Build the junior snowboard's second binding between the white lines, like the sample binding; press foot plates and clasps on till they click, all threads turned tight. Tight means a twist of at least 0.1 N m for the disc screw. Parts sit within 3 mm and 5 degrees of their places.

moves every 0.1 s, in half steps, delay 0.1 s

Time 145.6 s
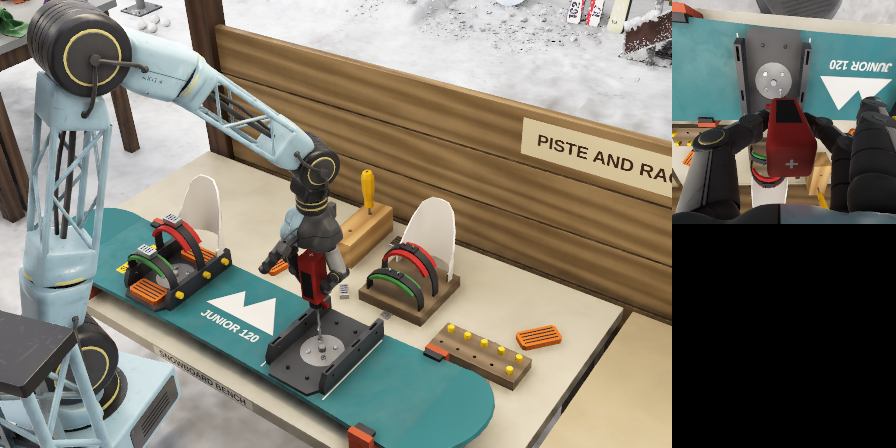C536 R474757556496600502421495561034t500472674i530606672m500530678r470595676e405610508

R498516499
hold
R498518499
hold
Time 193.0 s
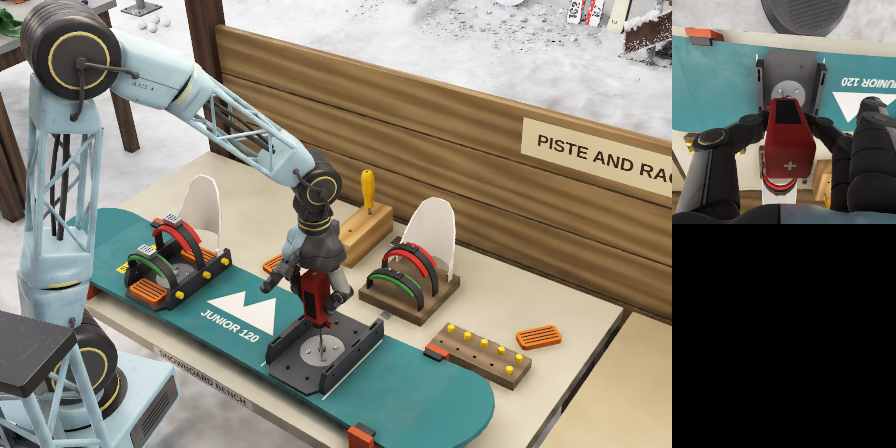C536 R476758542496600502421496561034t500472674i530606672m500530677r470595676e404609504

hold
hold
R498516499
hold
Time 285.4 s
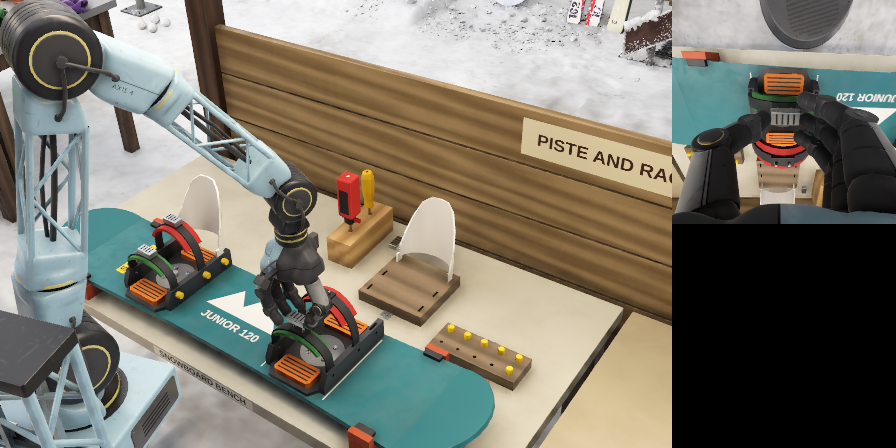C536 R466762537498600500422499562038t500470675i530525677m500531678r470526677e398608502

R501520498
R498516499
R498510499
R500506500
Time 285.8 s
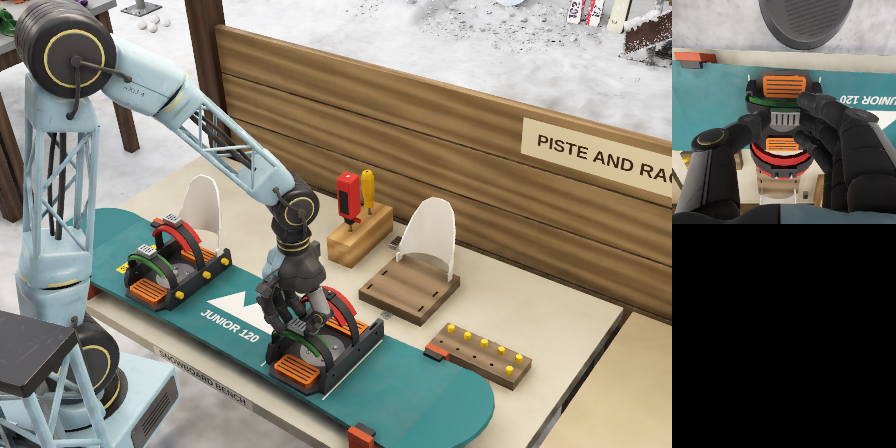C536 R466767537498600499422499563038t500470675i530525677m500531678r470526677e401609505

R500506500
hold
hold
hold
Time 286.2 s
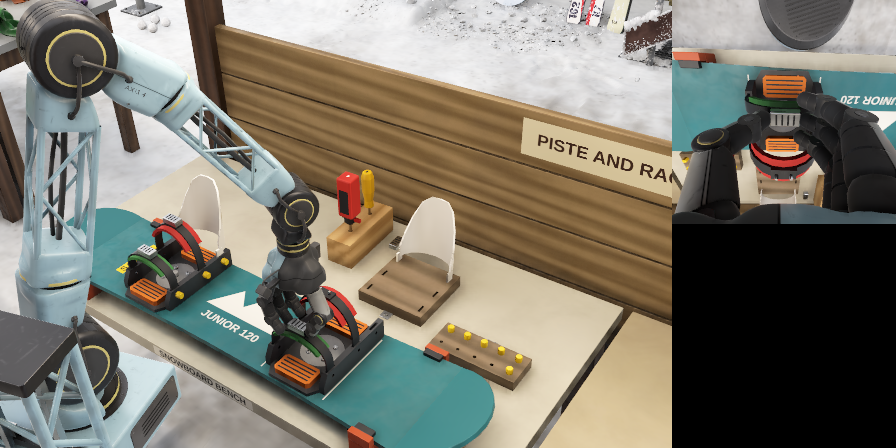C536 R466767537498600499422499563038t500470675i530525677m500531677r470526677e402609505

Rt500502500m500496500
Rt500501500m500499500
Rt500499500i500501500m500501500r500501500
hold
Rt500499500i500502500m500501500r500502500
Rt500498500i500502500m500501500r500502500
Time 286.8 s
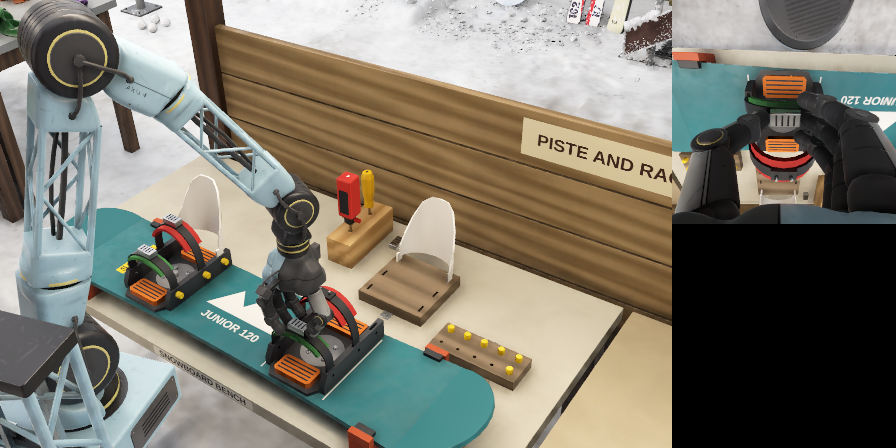C536 R466768537498600499422499563041t500469675i530526677m500533678r470527677e402609505

Rt500494500i500506500m500505500r500506500
Rt500492500i500510501m500507500r500508501
Rm500505500r500508501
Rt500496501m500502500
Ri500503500m500499500
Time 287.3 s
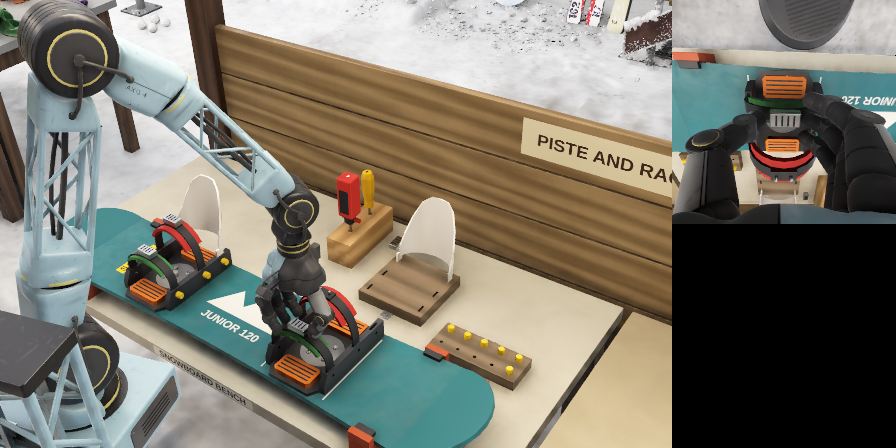C536 R466768537498600499422499563053t500462675i530534678m500538678r470534677e402609505

Ri500502500r500502500
R500496500
R500490500
R500482500
R497476500501500498500
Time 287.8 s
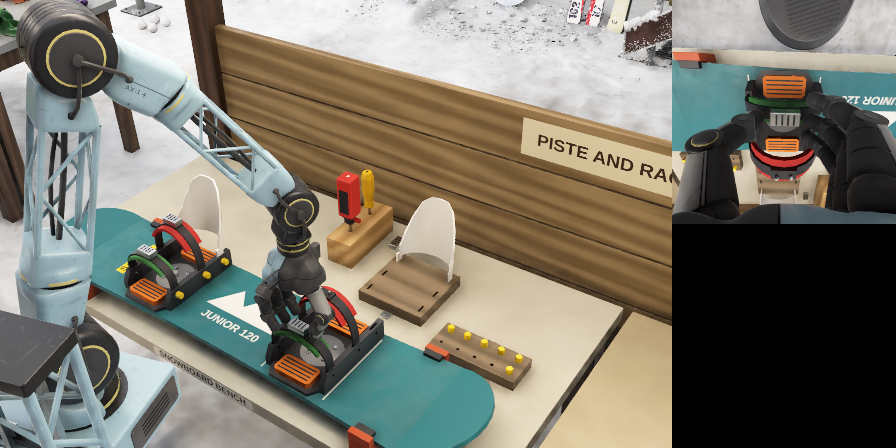C536 R466767537498600499422499563054t500460676i530537678m500537678r470537678e401609505

R496476502t500504500i500497500m500497500r500497500
R496484502500500497500t500507500i500494500m500494500r500494500
R499492502500500497500t500510500i500490500m500490500r500490500
Rt500512500i500489500m500489500r500489500
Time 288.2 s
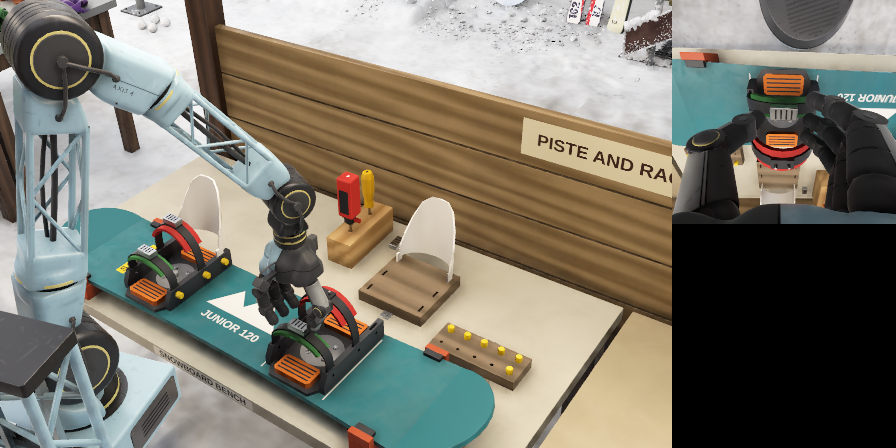C536 R466762537499600500422500563049t500463676i530535678m500535678r470535678e398608502

Rt500512500i500489500m500489500r500489500
Rt500512500i500489500m500489500r500489500
Rt500512500i500489500m500489500r500489500
Rt500504499i500499500m500499500r500499500
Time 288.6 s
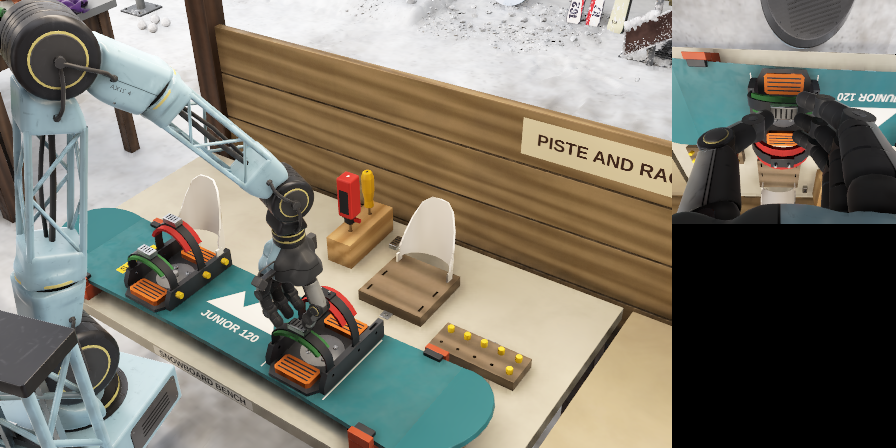C536 R466762537500600500422500563024t500476676i530523678m500523678r470523678e397608501

Rt500515494i500493498m500492498r500493498
Rt500502500i500498500m500498500r500498500
Rt500502501i500496501m500496501r500496501
R500502500i500497501m500498501r500498501
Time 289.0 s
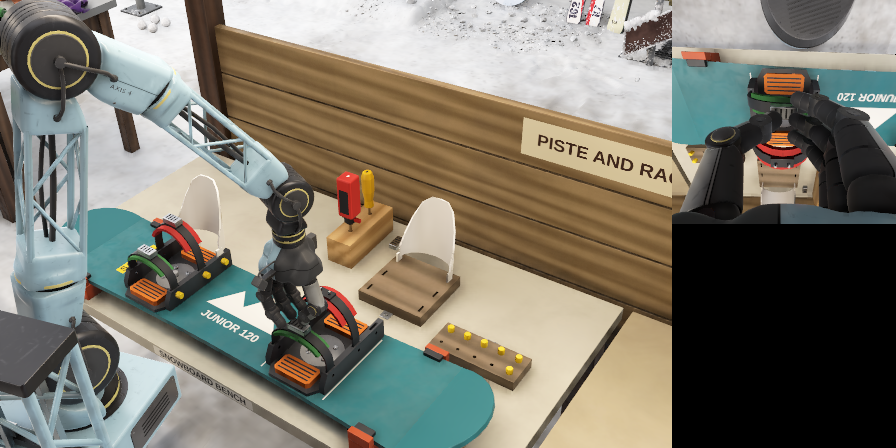C536 R466762537500600500422500563005t500487673i530516677m500515677r470516677e397608501

R500508500t500508497i500496498m500495498r500496498
R500516500t500521490i500489495m500488495r500489495
R500524500t500499500i500499500m500499500r500499500
R500528500t500495503i500503502m500503502r500504502
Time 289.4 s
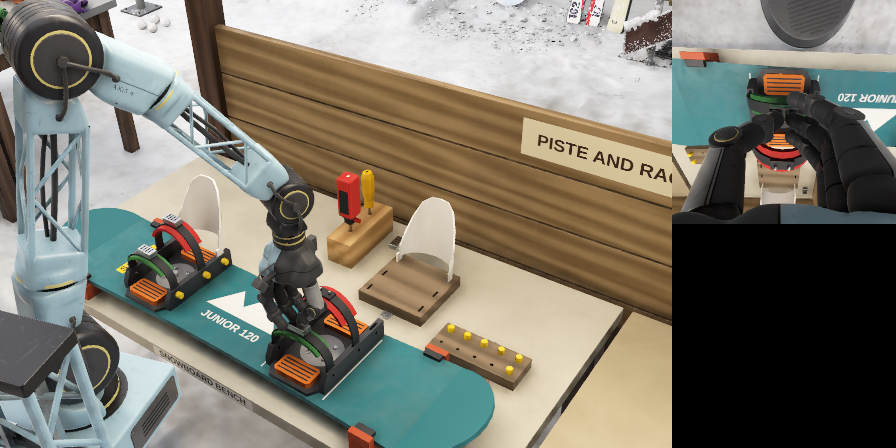C536 R466764537500600500422500563000t500491673i530511676m500511676r470511676e398608502

R500532500t500496502i500504502m500501502r500505502
R500536500t500500501i500501500m500500502r500501500
Rt500501501i500498499m500499502r500497499
Rt500504499i500496498m500497501r500496498
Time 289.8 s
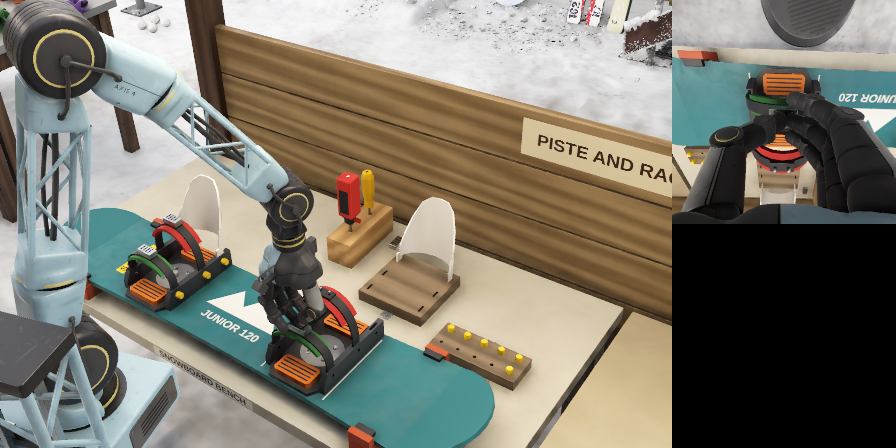C536 R466764538500600500422500563000t500492671i530512677m500511675r470513677e399608503

Rt500507498i500495498m500495500r500495498
hold
R498532499
R498526499t500500501i500503501m500499502r500503501
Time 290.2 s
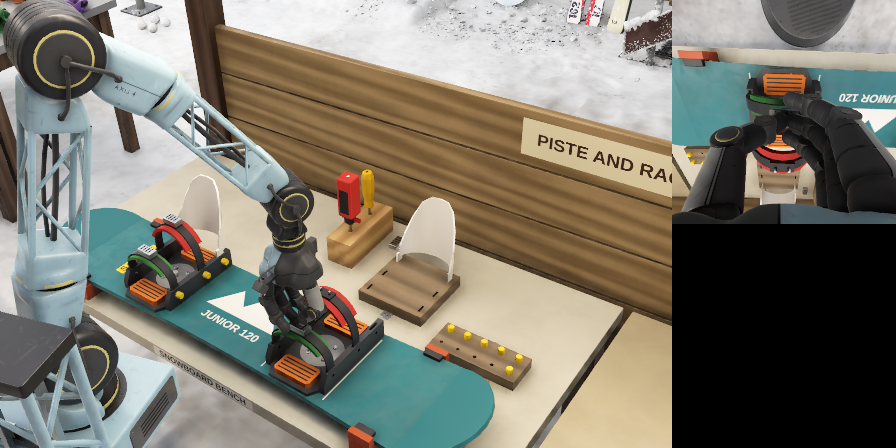C536 R466764537500600500422500563000t500493671i530507675m500512674r470508675e399608503

R498514499t500489503i500511502m500506503r500510502
R499490502t500482505i500515503m500511504r500514503
R500466500t500480505i500513502m500512504r500512502
R500448500t500484504m500511503
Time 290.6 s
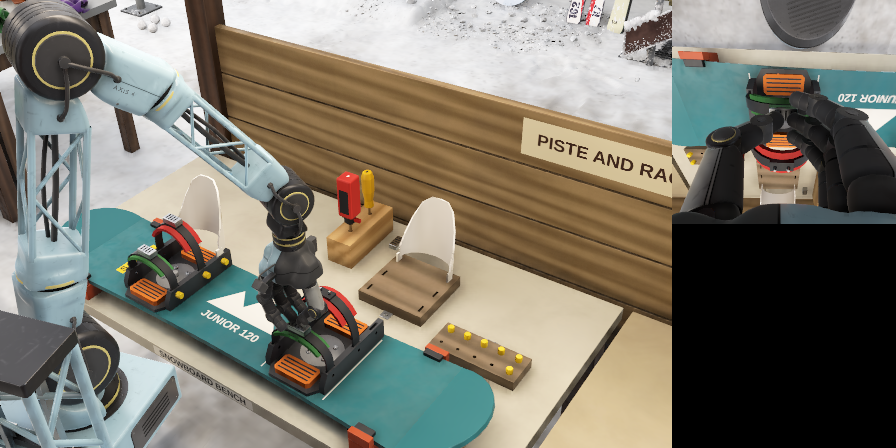C536 R466763538500600500422500563011t500484674i530518677m500518677r470518677e398608502

R498450499t500493501m500504500
R500468500t500498500m500501500
R502486501t500501500m500499500
hold
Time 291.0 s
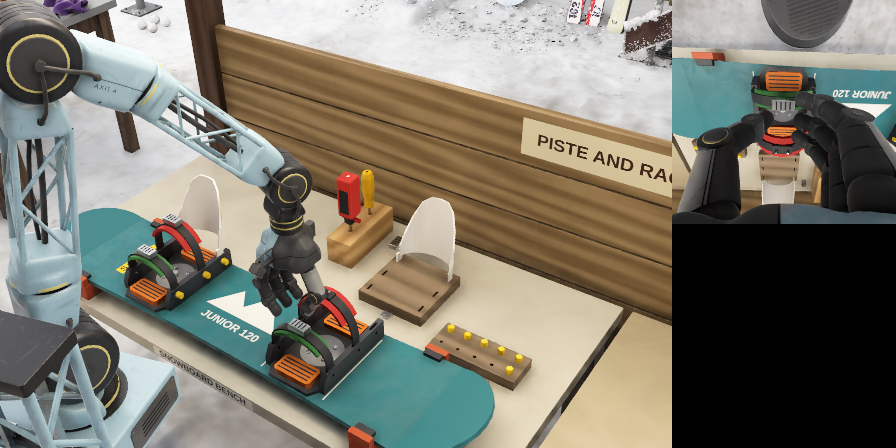C536 R466755537500600500422500563027t500474676i530523678m500524678r470523678e392606497

R500498500
hold
hold
R502482501500502500500
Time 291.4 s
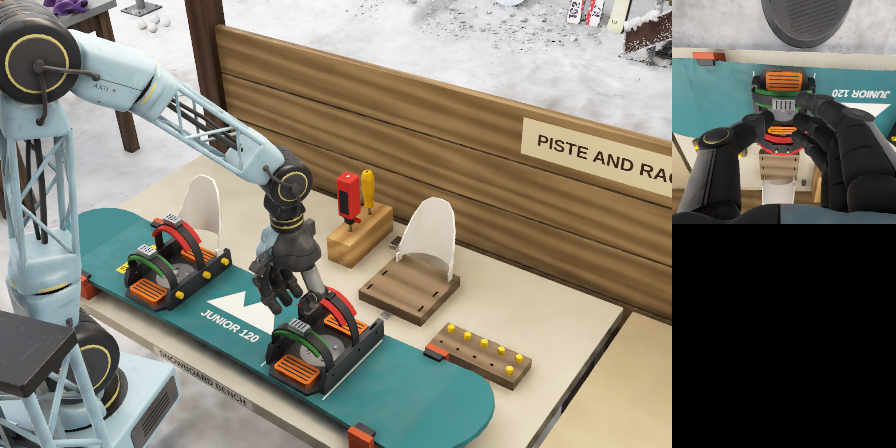C536 R466754537500600500422500563025t500475676i530523678m500523678r470523678e392606497

R504462505500506500500t500498500i500502500m500502500r500502500
R508450519500520500500t500495500i500505500m500505500r500505500
R514454534500538500500t500491500i500508500m500508500r500509500
R525474552500556500500t500489500i500511500m500511500r500511500
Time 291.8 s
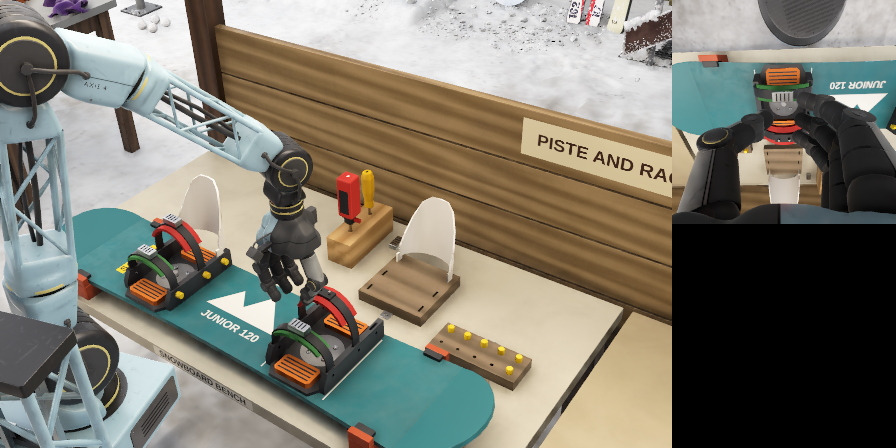C536 R467746540500600500428500570030t500472676i530526678m500526678r470525678e389606494

R531492562500568500500t500490500i500510500m500510500r500510500
R531500567500572500500
R531502567500574500500i500503500r500503500
R531500567501574498500
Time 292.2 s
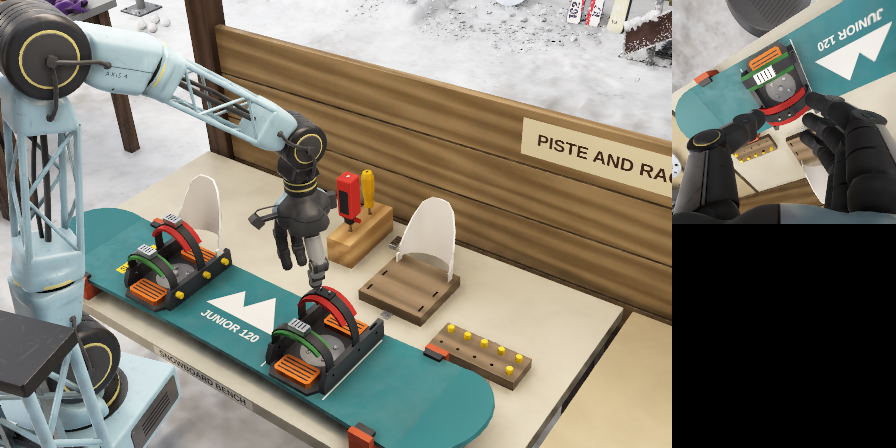C536 R473744552500600500468500595051t500462676i530536678m500536678r470536678e394607500

R531502567503574500500
R530500569503574500500
R530500566501574498500
R530500566501574498500
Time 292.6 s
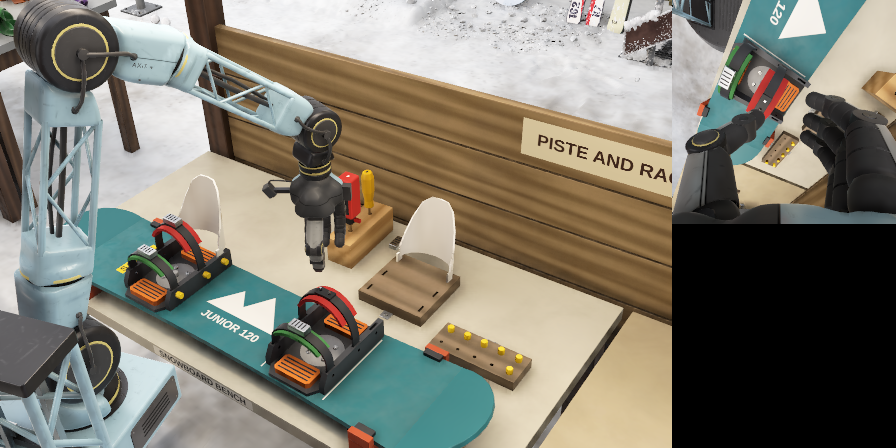C536 R479744566499600501520499598052t500461676i530536678m500537678r470536678e400610510

R531502567501574498500
R531502567501574498500
R531500567501574498500
R530500566501574498500e509524563
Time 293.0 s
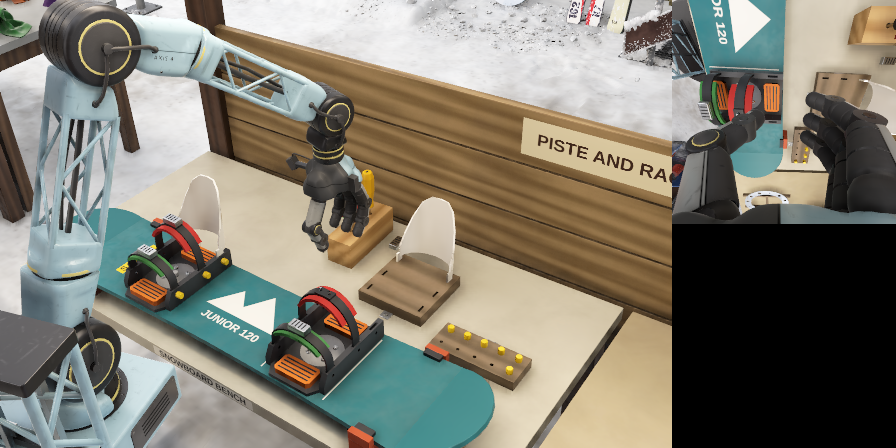C536 R484744578500600501562499579052t500461676i530536678m500537678r470536678e404614521

R530500566501574498500
R530502569500574497500
R531500567500574497500
R531500567500574497500
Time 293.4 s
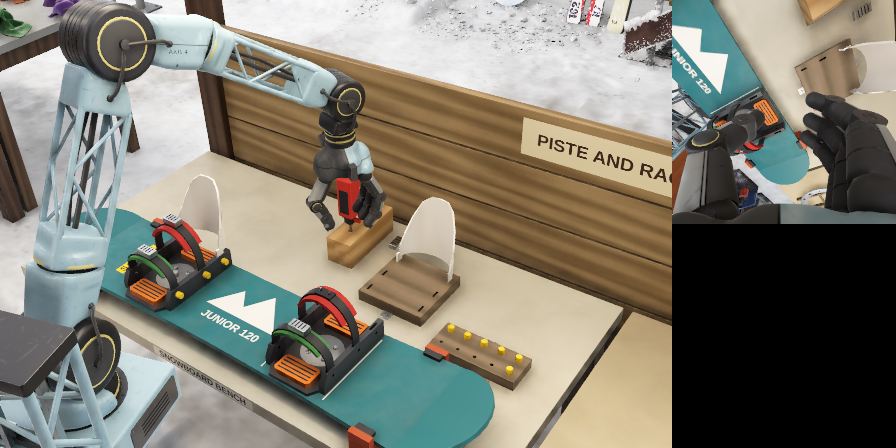C536 R490744592501600500593499537052t500461676i530536678m500537678r470536678e406619535

R531500567502572497500
R531502567501572498500
R530502566500574497500
R531502567500574497500
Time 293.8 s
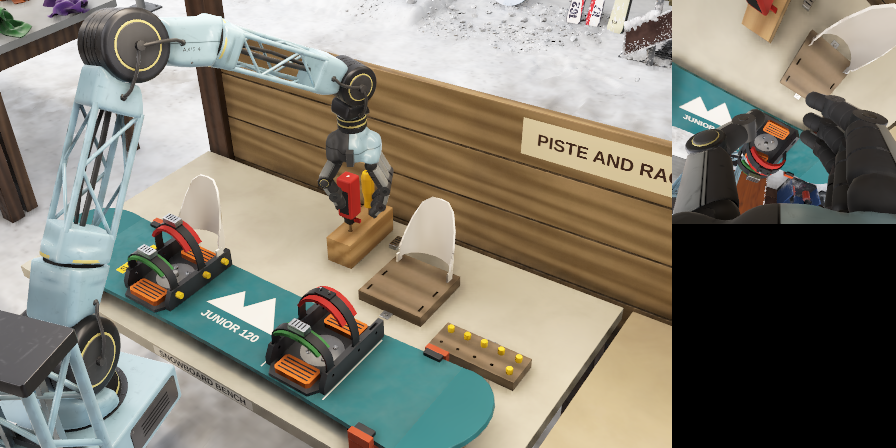C536 R497744606502600500599498486052t500461676i530536678m500537678r470536678e408627548

R530500569500574497500
R531500567501574498500
R531502567501574498500
R531502567500574497500
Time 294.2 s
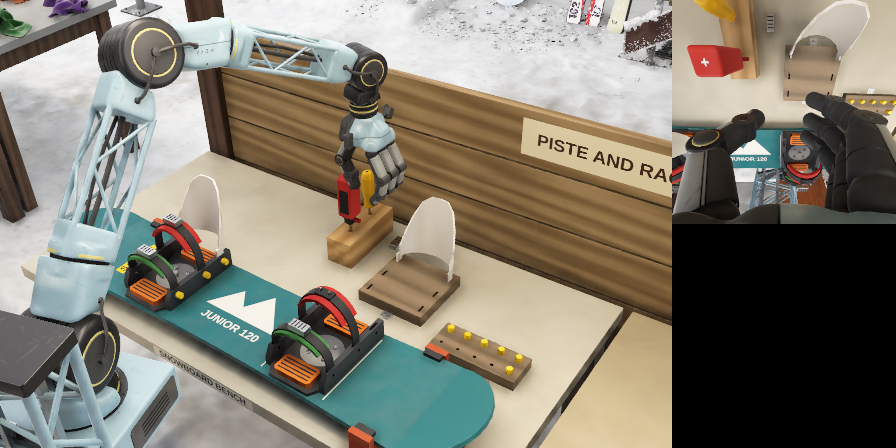C536 R503744620502600498578497438052t500461676i530536678m500537678r470536678e410638562

R531500567500574497500
R531502567500574497500
R533502566501574498500
R533502566500574500500
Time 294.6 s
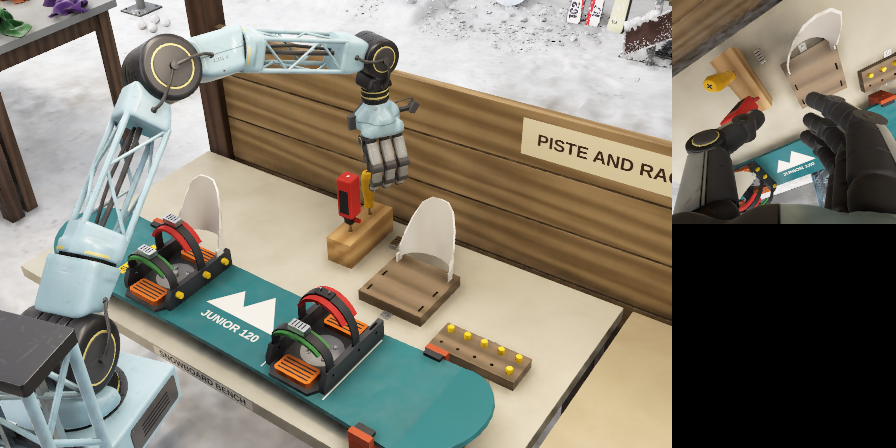C536 R510744635501600496530496405052t500461676i530536678m500537678r470536678e414651574

R533500566500574500500
R533502566501574498500
R531506564501572498500
R527524556500560500500
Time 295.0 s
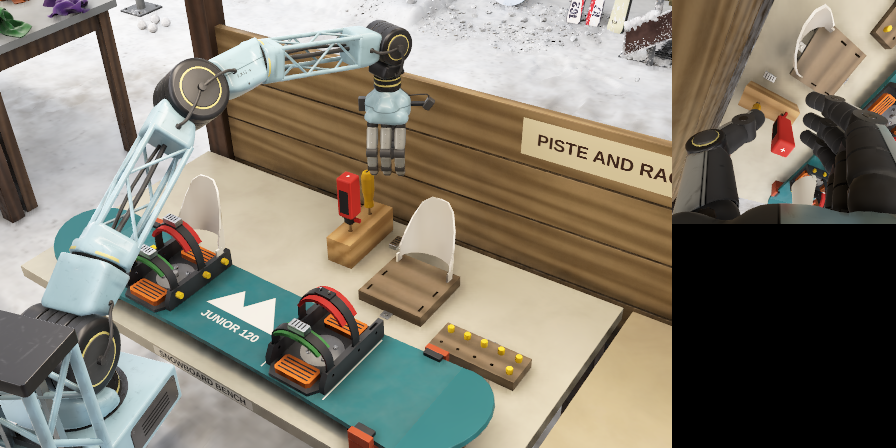C536 R516744647499600496485496401052t500461676i530536678m500537678r470536678e423667582

R523550543500546500500
R514588524500528500500
R505616509503512500500
R500634500e486538525
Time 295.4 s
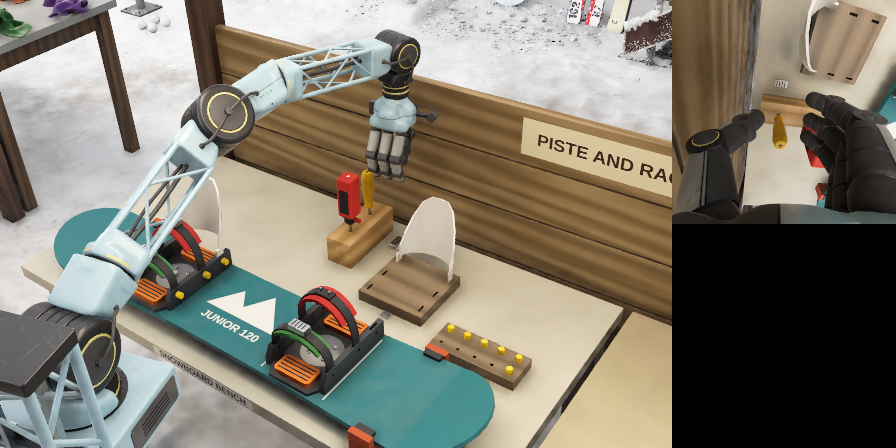C536 R520757657498600495452495413052t500461676i530536678m500537678r470536678e433683586

R500636497
R498634499
R501628498
R501602498
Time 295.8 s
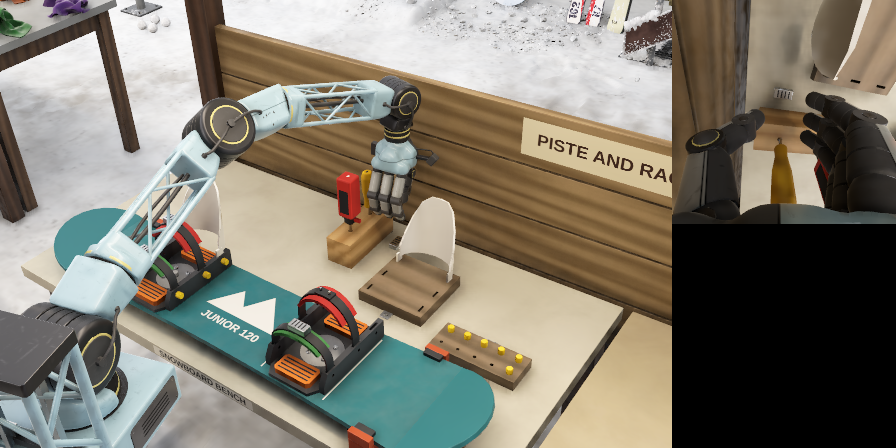C536 R520784657498600496452495413052t500461676i530536678m500537678r470536678e431692590

R501570498
R498536499
R498516499
hold
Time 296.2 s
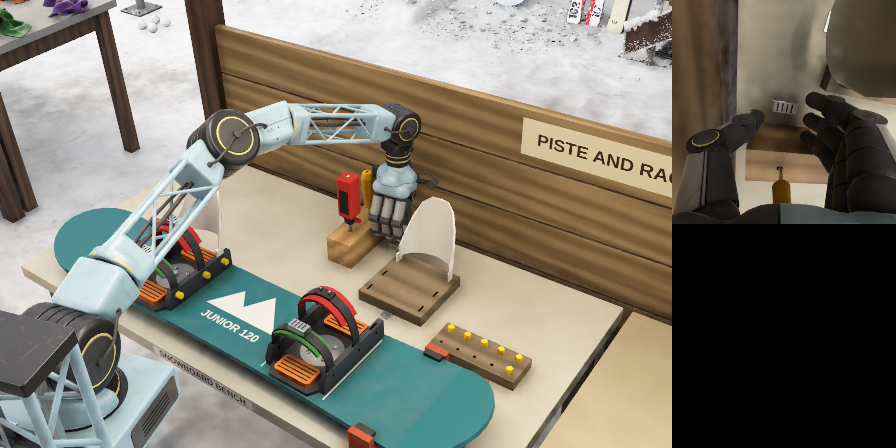C536 R520798657498600496452496413052t500461676i530536678m500537678r470536678e432699592

R500500500
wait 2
R498508499500502500500
R497518500
R497530500500504500500
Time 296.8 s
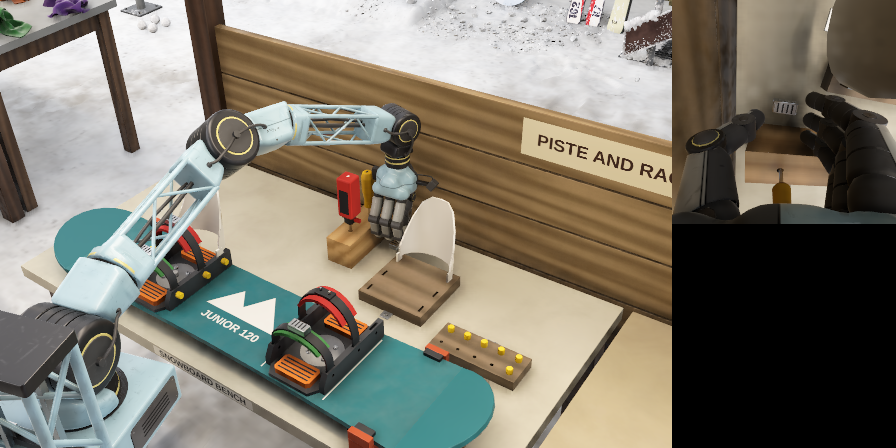C536 R520798657498600496451496413052t500461676i530536678m500537678r470536678e432700592

R497536500
R498534499
R498526499
R500514500
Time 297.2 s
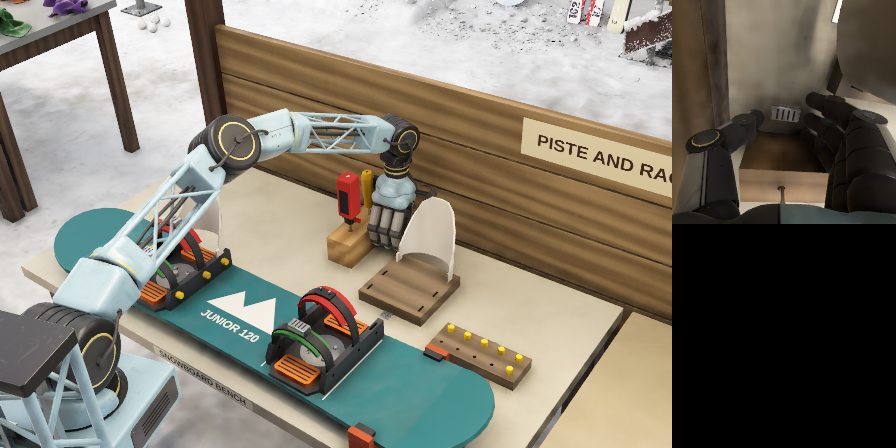C536 R519806657498600496450496414052t500461676i530536678m500537678r470536678e432703593

R500510500
hold
hold
Rt500503500i500496500m500496500r500496500
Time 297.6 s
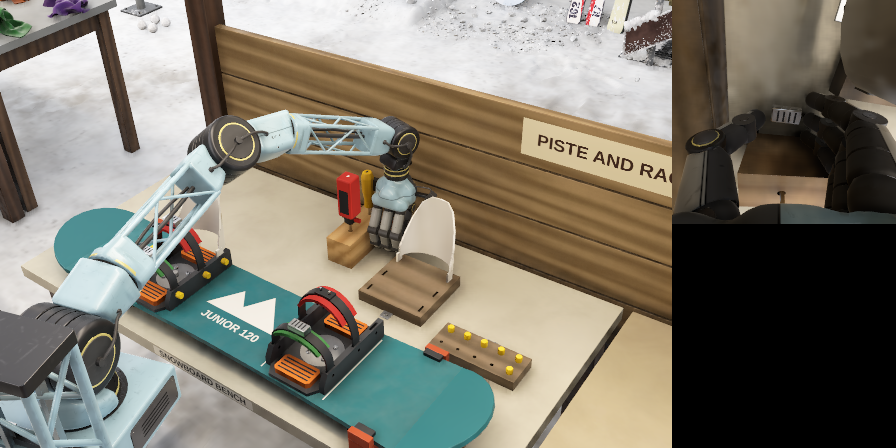C536 R519806657498600497450497414052t500462676i530536678m500537678r470536678e432703593

Rt500504500i500495500m500494500r500495500
Ri500495500r500495500
Rt500504500i500495500m500494500r500495500
Rt500504500i500495500m500494500r500495500
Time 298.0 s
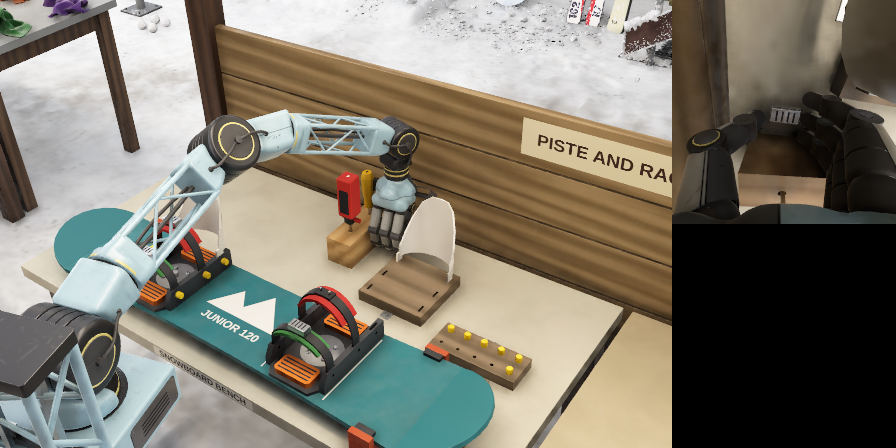C536 R519807657499600498450497414046t500463676i530532678m500532678r470532678e432703593

Rt500505500i500495500r500495500
hold
hold
Rt500502500m500498499
Rt500505499i500498500m500496499r500499500
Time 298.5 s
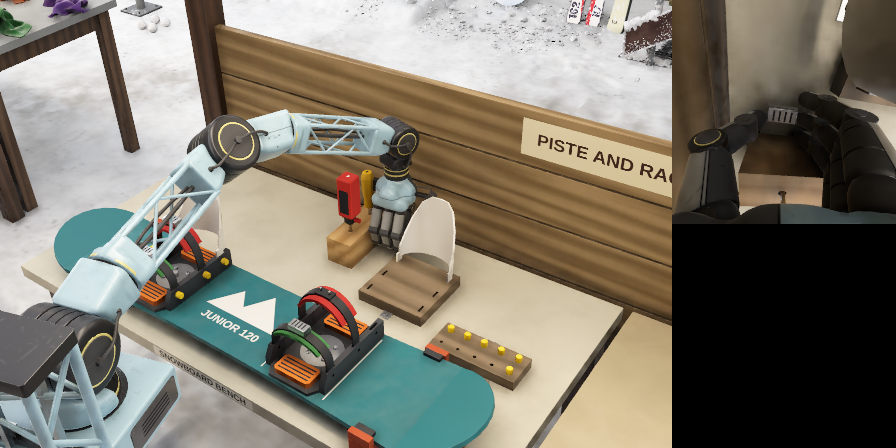C536 R519806657499600498450497414040t500464676i530527678m500528679r470527678e432703593

Rt500508498i500497499m500495498r500497499
hold
Rt500508498i500497499m500494499r500497499
hold
Rt500507499i500499500
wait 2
R500502497m500493498r500499500
R500496497i500499500
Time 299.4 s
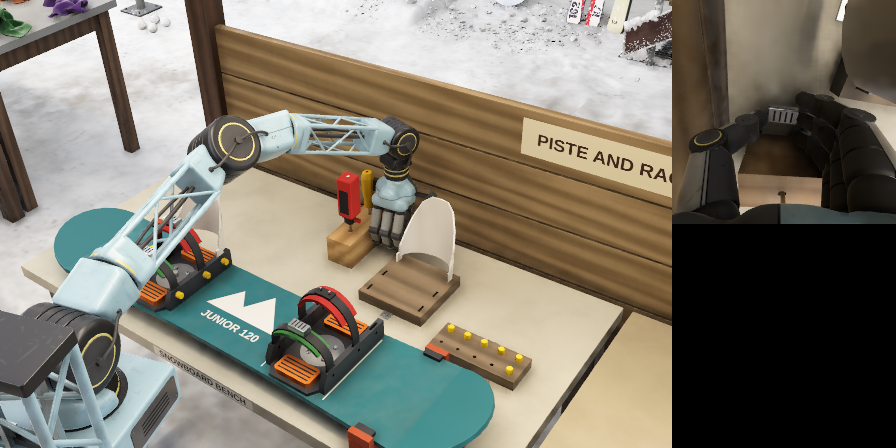C536 R519807657498600497450497414038t500466675i530523677m500528679r470523677e432703593

R500482497
R501464498
R500444500
R500430500e494472498
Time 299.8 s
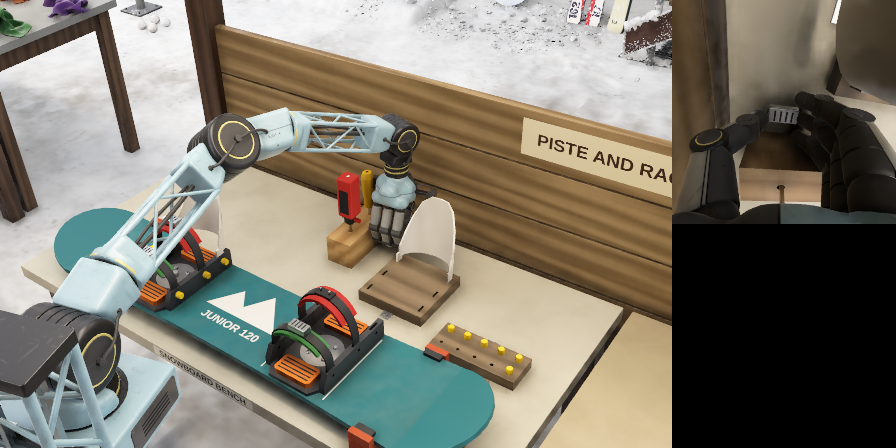C536 R519803657498600497450496414038t500467675i530522677m500528679r470522677e432702593

R500416500
R498402499t500506499m500491498r500499500
R500390497
R496384495
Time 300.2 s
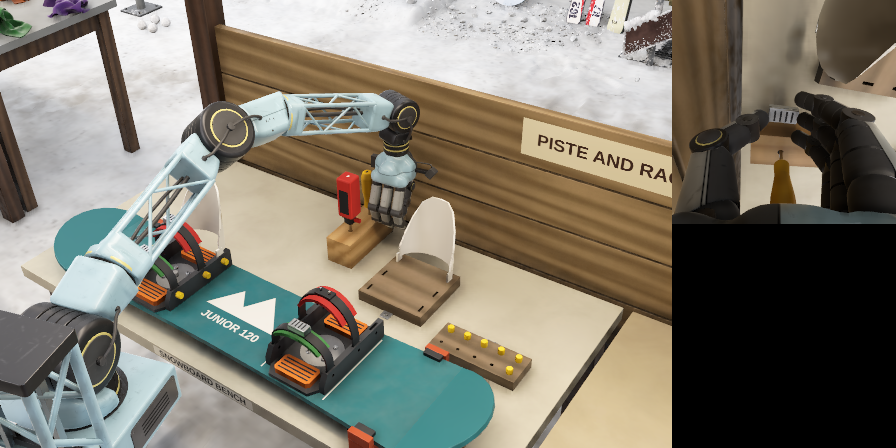C536 R519787656498600497450496414038t500467675i530522677m500528679r470522677e430694591

R493384487499494502500
R488390473499488502500
R480408451500478500500
R470428431500470500500
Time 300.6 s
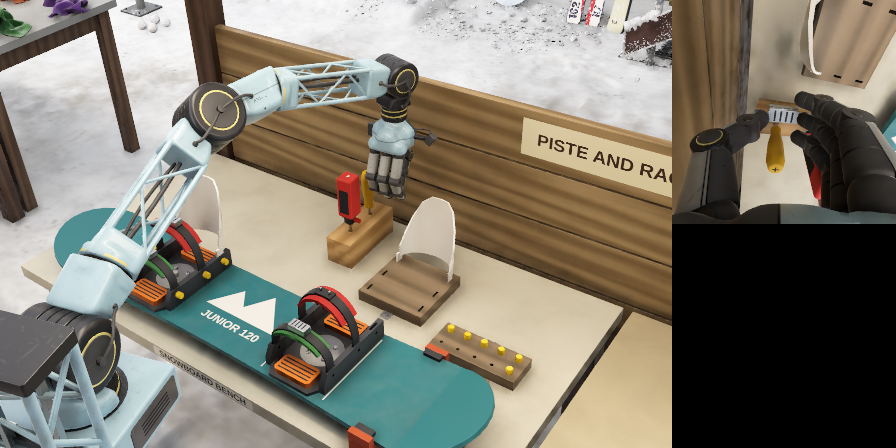C536 R518764654498600497453496412038t500467675i530522677m500528679r470521677e428681587

R462452412500462500500e434402471
R459472400497456500500e433406466
R455486389497452500500
R449488382499450502500
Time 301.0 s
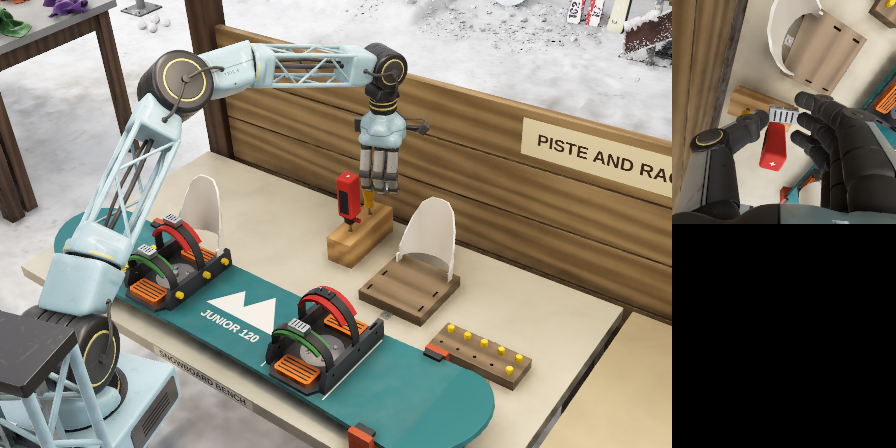C536 R511753637499600497477497403038t500467675i530522677m500528679r470521677e415661581

R449488377500448500500
R450490378498446499500
R449490380497446500500
R447490378499448502500
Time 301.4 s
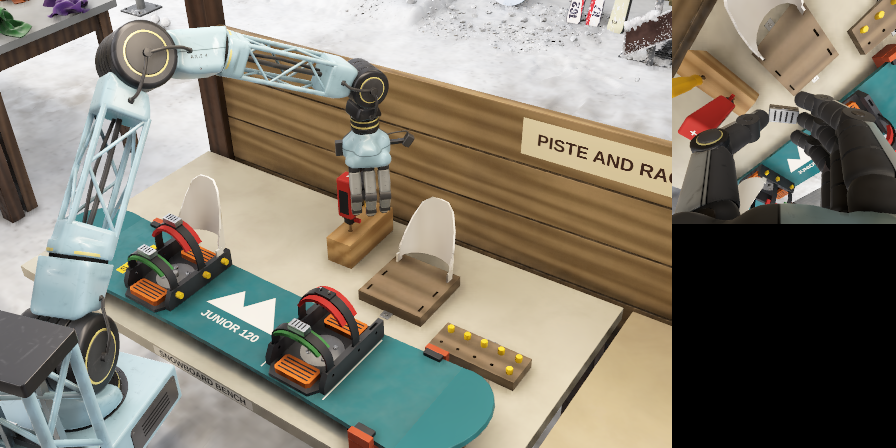C536 R502751613501600497513497401038t500467675i530522677m500528679r470521677e405640566

R449490377499448502500
R449488377499446502500
R449488380497446500500
R452490379499448502500
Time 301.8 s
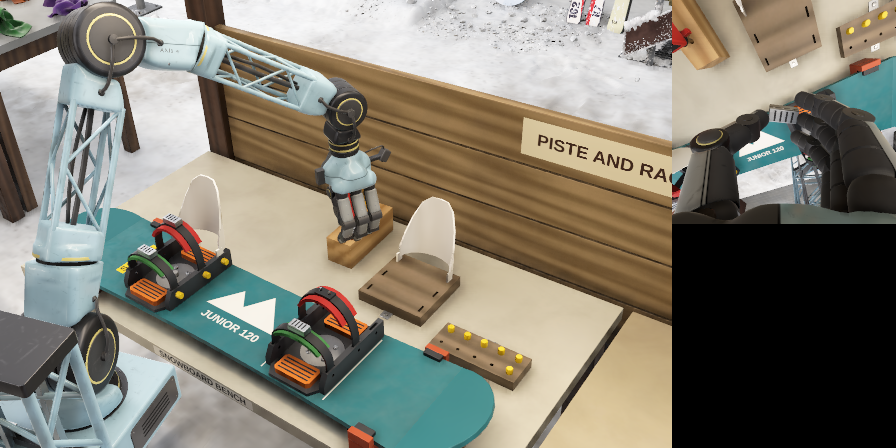C536 R491749588502600498548497413038t500467675i530522677m500528679r470521677e399624546

R451492384499450502500
R455494392499454502500
R463496411497462500500
R473500431497470500500
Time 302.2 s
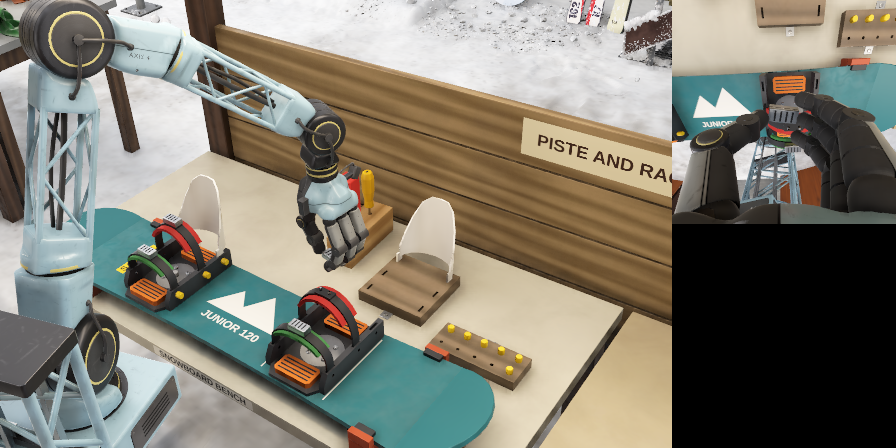C536 R481748564503600499576497435038t500467675i530522677m500528679r470521677e394613524

R485506458499482502500
R493508479499490502500
R498508493
R500506497
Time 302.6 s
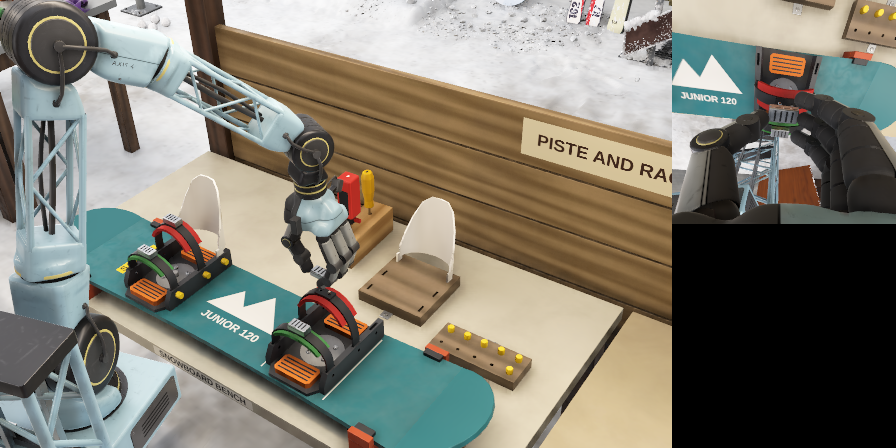C536 R477748554503600499585497447038t500467675i530522677m500528679r470521677e392610515

hold
hold
hold
R499506502
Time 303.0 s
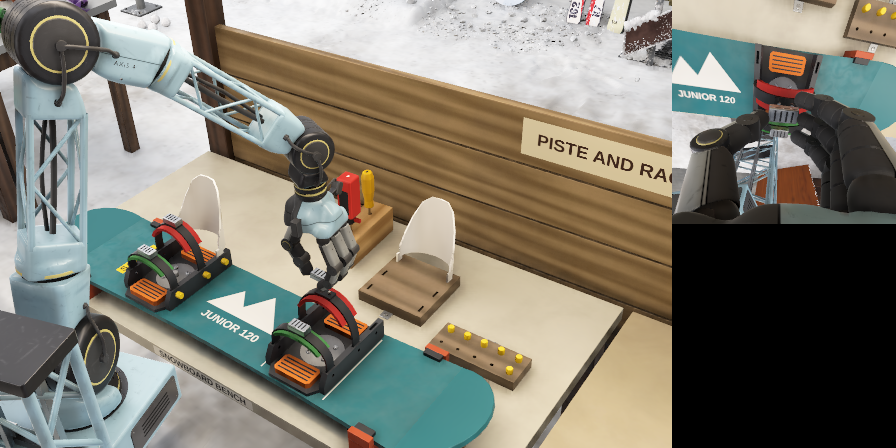C536 R477749554503600499585497448038t500467675i530522677m500528679r470521677e393610516

R497512500500500497500
R496522502500502497500
R494528501501502496500
R494530501
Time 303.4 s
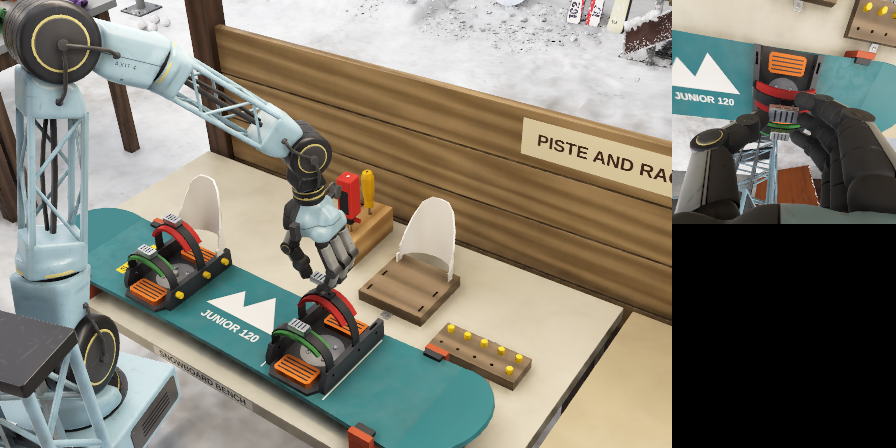C536 R477752554504600499585496447038t500467675i530522677m500528679r470521677e393610517

R497524500500500497500
R500518500
R500514500
R500512500
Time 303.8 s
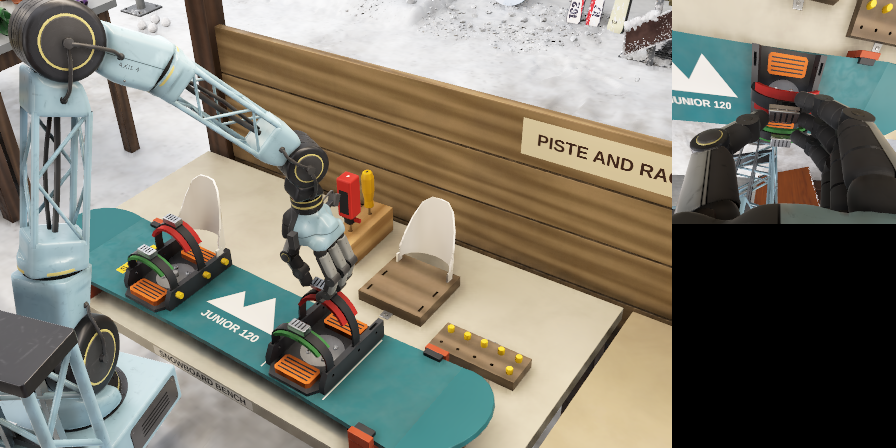C536 R476757554506600498585494447038t500467675i530522677m500528679r470521677e394611520

R500510500
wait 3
Rt500503499m500495499
Rt500499500m500499500
Ri500501500m500501500r500501500
